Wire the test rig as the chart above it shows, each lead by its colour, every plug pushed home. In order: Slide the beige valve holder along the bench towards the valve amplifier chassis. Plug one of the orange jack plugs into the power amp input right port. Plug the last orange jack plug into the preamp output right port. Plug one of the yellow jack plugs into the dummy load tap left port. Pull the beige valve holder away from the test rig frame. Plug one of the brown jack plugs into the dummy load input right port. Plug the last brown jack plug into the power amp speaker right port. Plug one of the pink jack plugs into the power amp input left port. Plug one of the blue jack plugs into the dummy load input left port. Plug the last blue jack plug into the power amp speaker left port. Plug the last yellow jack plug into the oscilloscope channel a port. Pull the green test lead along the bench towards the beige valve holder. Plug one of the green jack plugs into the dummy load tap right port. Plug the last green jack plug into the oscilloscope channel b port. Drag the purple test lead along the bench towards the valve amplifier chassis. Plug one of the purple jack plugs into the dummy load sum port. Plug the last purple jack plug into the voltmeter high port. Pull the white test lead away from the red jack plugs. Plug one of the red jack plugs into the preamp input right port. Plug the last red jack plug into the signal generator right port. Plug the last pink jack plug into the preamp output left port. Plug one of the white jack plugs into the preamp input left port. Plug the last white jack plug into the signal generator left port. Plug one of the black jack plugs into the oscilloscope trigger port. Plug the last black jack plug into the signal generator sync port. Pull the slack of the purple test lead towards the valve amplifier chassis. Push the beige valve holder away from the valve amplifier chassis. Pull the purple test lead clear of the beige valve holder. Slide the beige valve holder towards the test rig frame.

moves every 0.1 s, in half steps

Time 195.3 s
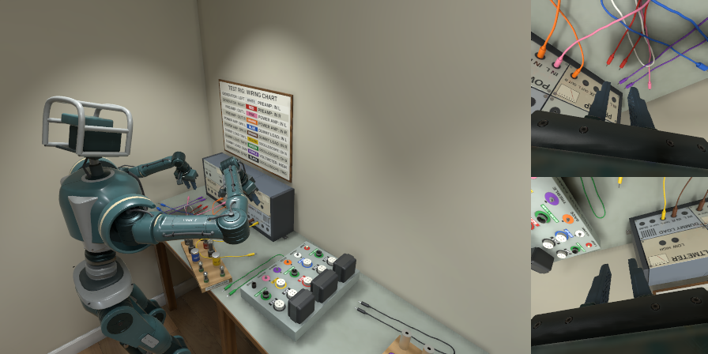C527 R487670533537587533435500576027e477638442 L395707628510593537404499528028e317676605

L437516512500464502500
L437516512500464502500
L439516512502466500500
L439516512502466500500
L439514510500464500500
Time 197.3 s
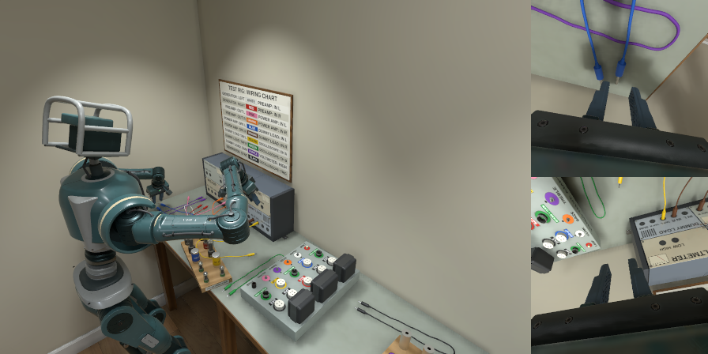C527 R487670533537587533435500576027e477638442 L341733637473592528428500430031e286669597

hold
hold
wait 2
L500512502
L498526502500498500500
L496540504
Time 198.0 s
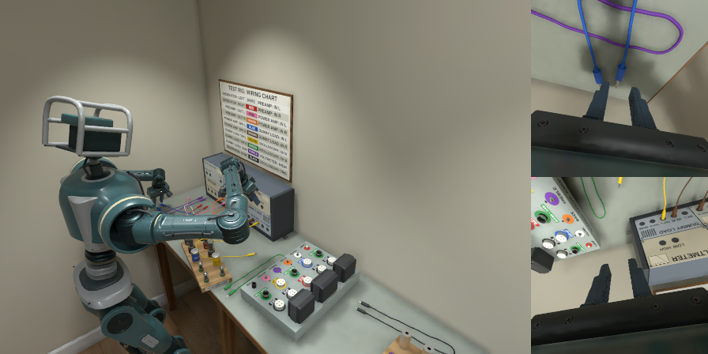C527 R487670533537587533435500576027e477638442 L341736637472592528429500430031e287671596

L496546504500498500500
L498542502
L500532500
L498522500
L500516500
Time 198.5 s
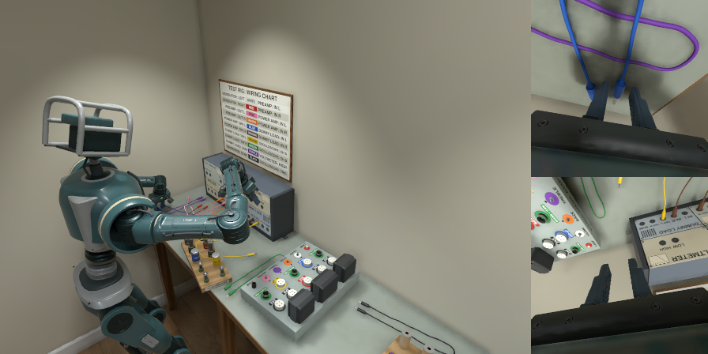C527 R487670533537587533435500576027e477638442 L341746638472592527429500429031e289676595

L500510500
hold
L500502500500500500469
hold
hold
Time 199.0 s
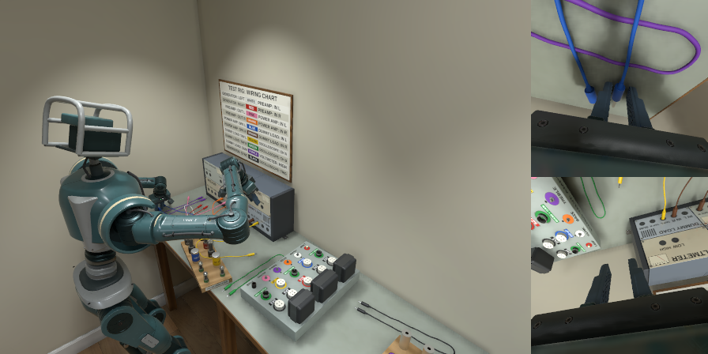C527 R487670533537587533435500576027e477638442 L341747638472592527429499429019e289676595

hold
L500502502
hold
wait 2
L502488498
L508470495
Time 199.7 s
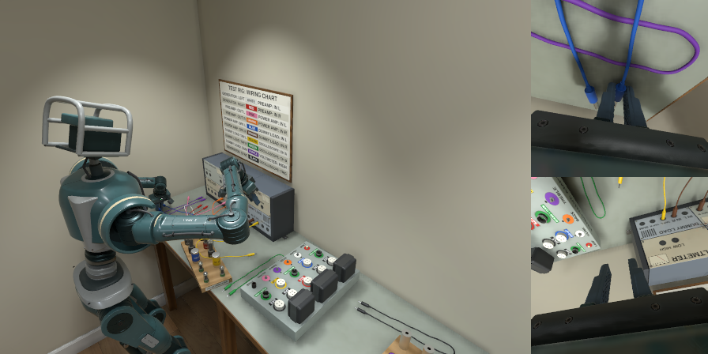C527 R487670533537587533435500576027e477638442 L341746638472592527429500429014e289676595

L513446489500502500500
L520432482500506500500
L532432477500514500500
L544438472500524500500
L552446471500530500500e515492513
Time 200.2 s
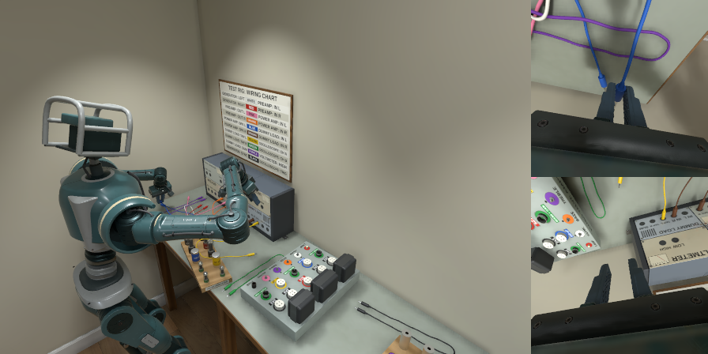C527 R487670533537587533435500576027e477638442 L348729632476592531422500438014e289672597

L557452469500534500500
L559456468498536500500
L559456468498536500500
L557456469500536500500
L559458466500536500500
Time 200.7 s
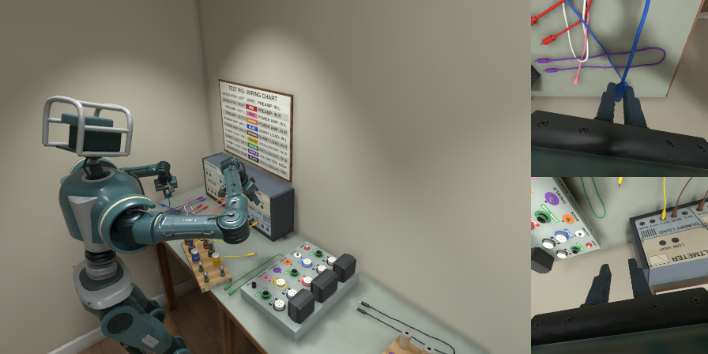C527 R487670533537587533435500576027e477638442 L364716624487592537405500467014e296674600

L563458466500536500500
L565462468500536500500e550502515
L575472467500536500500e556496519
L585482464498536500500e566492520
L591488463498536500500e572496515
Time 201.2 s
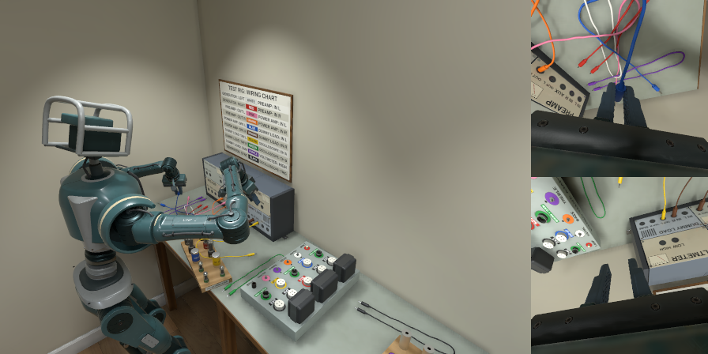C527 R487670533538587533435500576027e477638442 L384707614500592539400499502014e311674605

L593490463500536498500e574492513
L593492465500534498500e575494507
L593492465498534500500e576502499
L593492463498536500500e578504493
L593492461500536498500e574502491
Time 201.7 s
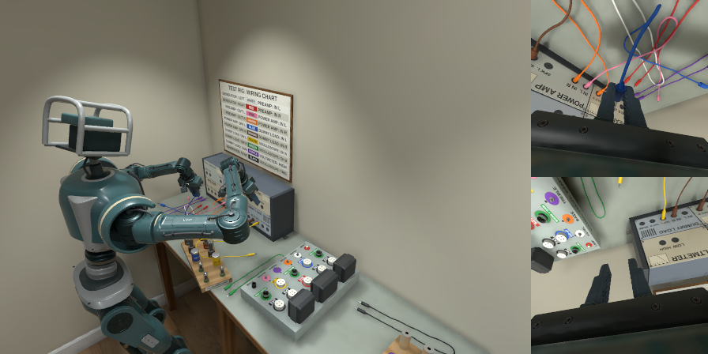C527 R487670533538587533435500576027e477638442 L410705604513592536407499536014e333674606

L595502461500534496500e567502488
L593514461497530494500
L591530459495528490500
L590544457493526487500
L588552458491526485500
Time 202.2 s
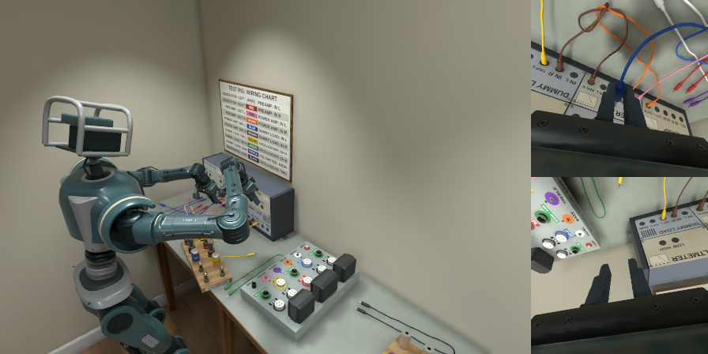C527 R487670533538587533435500576027e477638442 L436710593528592528421506561014e350677600

L586556458489524485500
L581556462489522487500
L574554471491518489500
L557552487493512491500
L538550500495506494500
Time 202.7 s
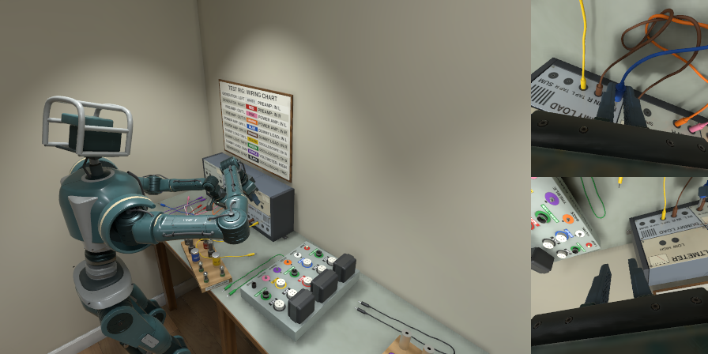C527 R487670533537587533435500576027e477638442 L457724584542590513435520574014e360683592

L525546512
L520540516
L513530513
L509520507
L504510504
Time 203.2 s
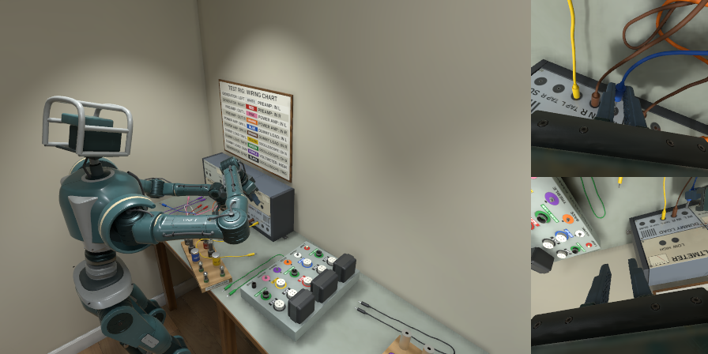C527 R487670533537587533435500576027e477638442 L462734587543590512436521574014e363685588

hold
hold
L500498504500502500500
L503498508
L507498511500502502500
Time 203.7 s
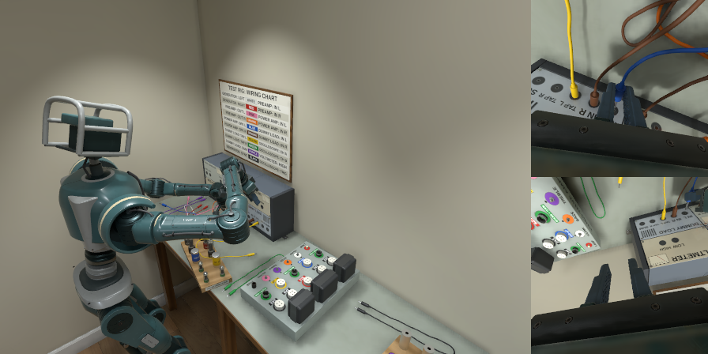C527 R487670533537587533435500576027e477638442 L463734589543590511437521575014e363684588

L511498511500504502500
L513498513
L513500513
L513500511
L511500507
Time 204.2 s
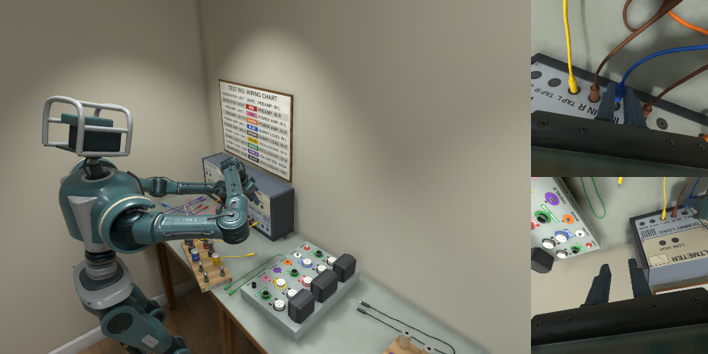C527 R487670533537587533435500576027e477638442 L466734592542590511438520576014e367682587

L506500503
hold
hold
L506500503
L511500509
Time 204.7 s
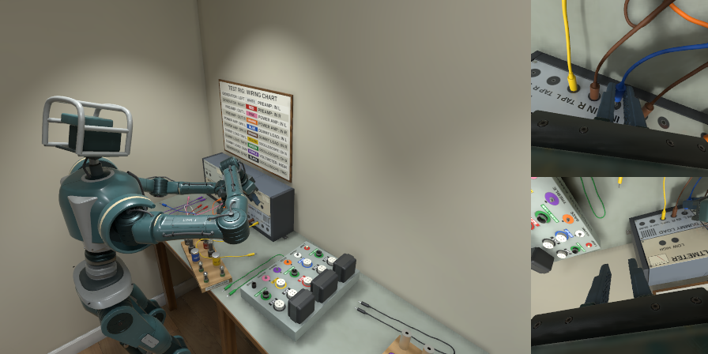C527 R487670533538587533435500576027e477638442 L467734593542590511438520576014e368682586

L517500512
L524500518
L524500518
L526502520
L524502518
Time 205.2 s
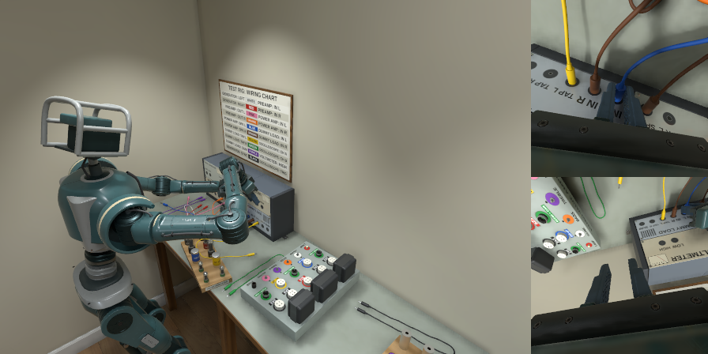C527 R487670533538587533435500576027e477638442 L471734596541591511437520575014e373679584

L517502512
L515500511
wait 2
L517502512
L521502514
L522502516
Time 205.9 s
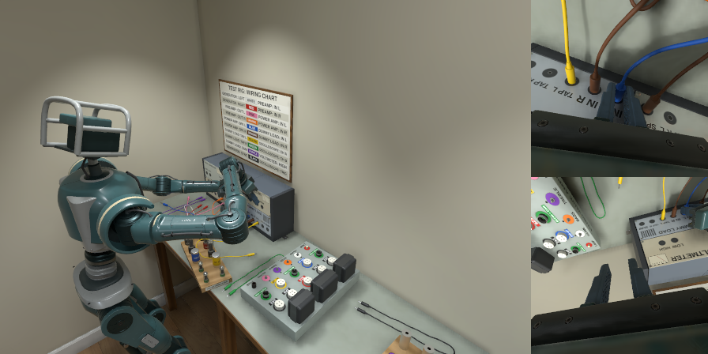C527 R486670533538587533435500576027e477638442 L471734596540591510437519575014e374679583

hold
L522500516
hold
hold
L511500507
L502500498
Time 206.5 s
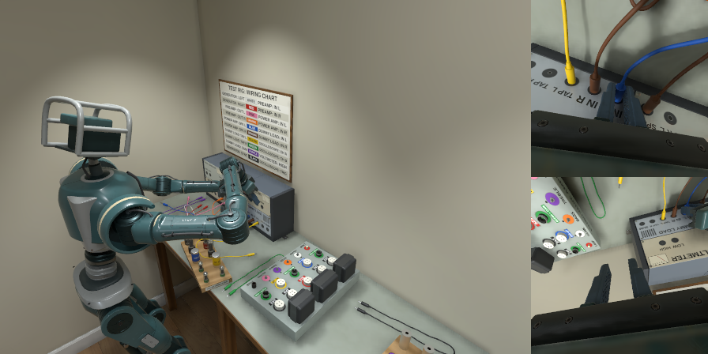C527 R487670533537587533435500576027e477638442 L471734596541591510437519575014e374679584

L500500496
L500500496502500496515
hold
hold
hold
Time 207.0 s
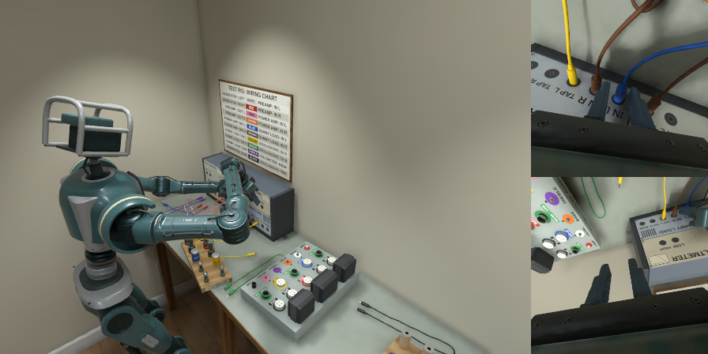C527 R487670533537587533435500576027e477638442 L471734595543590511438520576029e372680584

L498500500
L496494498500500502500
L490486497
L483474494498500502500
L475464488498500504500
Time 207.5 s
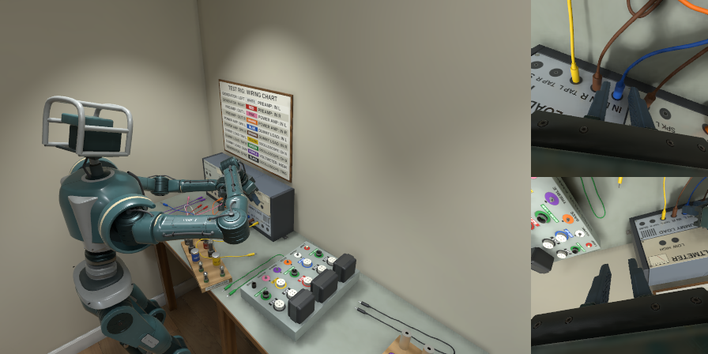C527 R487670533537587533435500576027e477638442 L467730594541591510437520575029e370680586

L470452485
L470444479
L468434475498500502500e478482528
L468426475
L474420476
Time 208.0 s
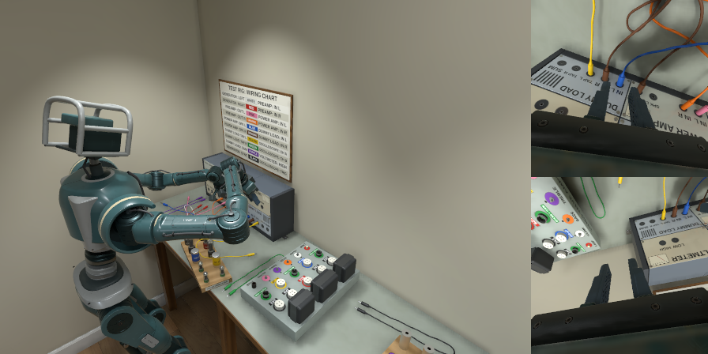C527 R487670533537587533435500576027e477638442 L458712588540591510437519575029e363677593

L480420480500502500500
L487434487
L493456495
L498478498
L500494498
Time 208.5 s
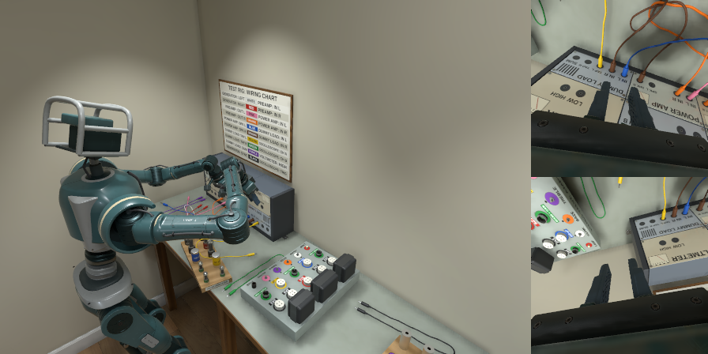C527 R487670533537587533435500576027e477638442 L456699585540591510437519576029e363672596

hold
hold
L491502507500494500500
L475506516500488500500
L455510530502478502500
L439514540502470504500
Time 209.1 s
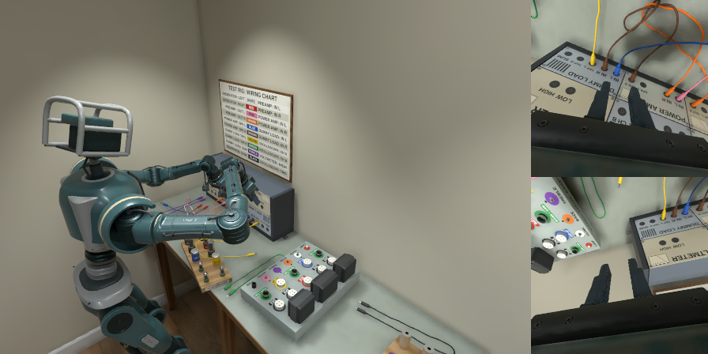C527 R487670533537587533435500576027e477638442 L450700589538591514430518570029e359674598

L432514544502466504500
L426516547502464504500
L424516547502462504500e444506519
L424516547502462504500
L426514545502464504500
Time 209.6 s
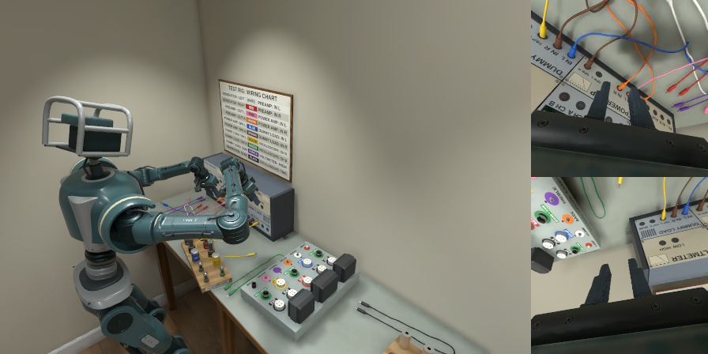C527 R487670533537587533435500576027e477638442 L430705602528592528410515542029e344676602

L424514545502464504500
L424516545502464504500
L424516545502464504500
L424514545501464506500
L424514545501462506500e450492507
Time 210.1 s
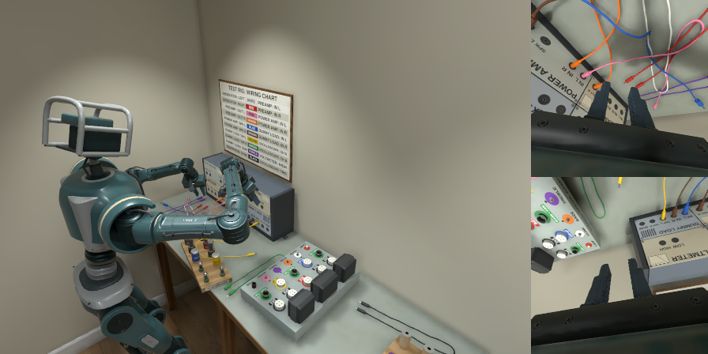C527 R487670533537587533435500576027e477638442 L409709614514592536401511509029e329678604

L422516543500462504500
L424516543500464504500
L424514543500464504500
L424514543501464506500
L423514541500464504500
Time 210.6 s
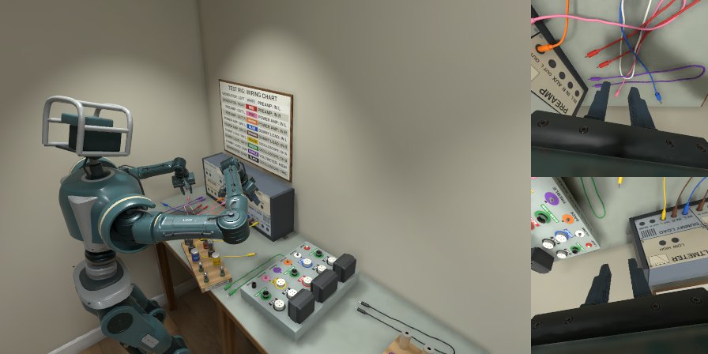C527 R487670533537587533435500576027e477638442 L388713626496592538404507474029e315676605

L423514541498462504500
L423514541498462504500
L423514541498464504503e460480500
L423514541498464504500
L425514541498464504500
